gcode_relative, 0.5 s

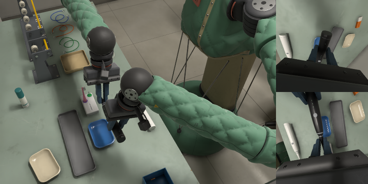R 719 222 136, 19 27 -94, 98 -7 18, 11. L 726 347 144, 28 -17 -94, 95 -8 30, 27. Camera 884 807 869, -30 -58 -76, -89 46 0

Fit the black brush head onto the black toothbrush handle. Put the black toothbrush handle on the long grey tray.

T1 G91 G1 X-0.4 Y-12.7 Z-0.8 A0.0 B0.0 C0.0 S0.4
T2 G91 G1 X0.0 Y0.0 Z0.0 A0.0 B0.0 C0.0 S0.0
